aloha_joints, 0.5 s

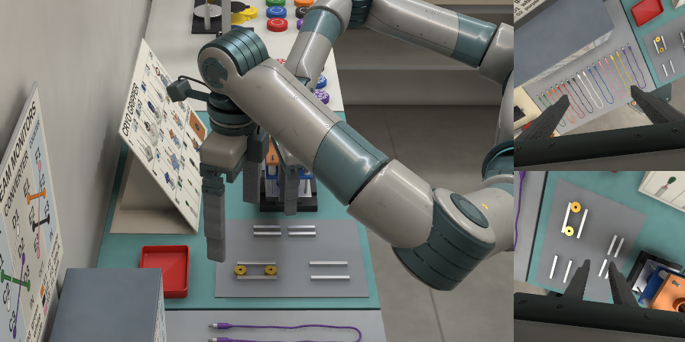R joints 104 4 -102 98 -78 78 59, 516 93 896, 0 0 -100, 54 -84 0, 38. L joints 162 64 -134 87 -65 116 -163, 452 560 1212, 0 0 -100, 0 -100 0, 128. Torso joints 609. Base. Camera 105 1450 1979, 27 -77 -58, -94 -34 1
[2.834, 1.123, -2.335, 1.515, -1.127, 2.018, -2.846, 1.00, 1.813, 0.075, -1.774, 1.719, -1.355, 1.361, 1.027, 0.30, 0.609, 0.000, 0.000, 0.000]

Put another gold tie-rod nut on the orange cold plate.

[2.834, 1.123, -2.335, 1.516, -1.126, 2.018, -2.845, 1.00, 1.763, -0.015, -1.770, 1.636, -1.394, 1.358, 0.608, 0.30, 0.609, 0.000, 0.000, 0.000]
